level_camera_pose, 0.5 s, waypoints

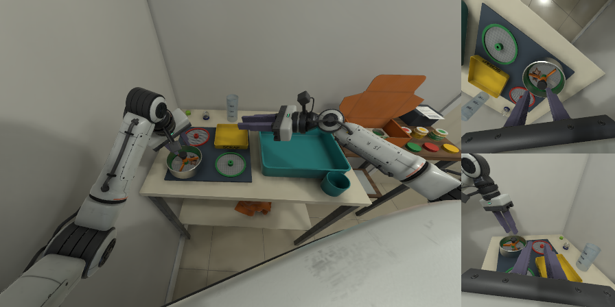R 46 341 445, -88 30 38, 39 -1 92, 30. L -185 416 399, -3 91 41, -74 25 -62, 42. Camera 553, 0 75 66, 100 0 0
R512585361412530538539499592030 L454604350497591541426525438042

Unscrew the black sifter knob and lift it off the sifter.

R499593365412534533535499594030 L459603353498597525401503484042
